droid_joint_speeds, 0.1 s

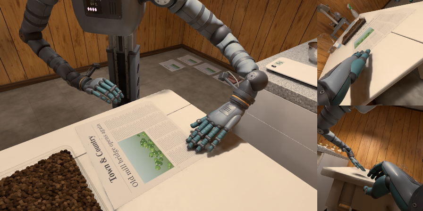R joints -13 42 -63 105 -165 -32 -168, 185 53 768, 20 84 -51, 50 36 79, 32, tips 15 24 124, 21 70 126, 4 70 125, -12 71 122, -28 73 109. L joints -29 52 25 88 97 -66 -80, 303 397 736, 7 -2 -100, -63 78 -6, 34, tips 55 -104 75, 24 -146 94, 2 -159 95, -19 -146 96, -40 -124 85. Torso joints 685. Camera 771 253 1192, -80 -6 -60, -12 99 6

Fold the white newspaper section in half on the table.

[0.07, -0.05, -0.01, -0.03, 0.00, 0.05, 0.04, 0.67, 0.000, 0.000, 0.000, 0.000, 0.000, 0.000, 0.000, 0.000, 0.000, 0.000, 0.000, 0.000, 0.000, 0.000, 0.000, -0.47, -0.21, 0.31, 0.39, 0.01, -0.06, -0.16, 0.80, 0.000, 0.000, 0.000, 0.000, 0.000, 0.000, 0.010, 0.008, 0.007, 0.000, 0.000, 0.000, 0.000, 0.000, 0.000, 0.000]
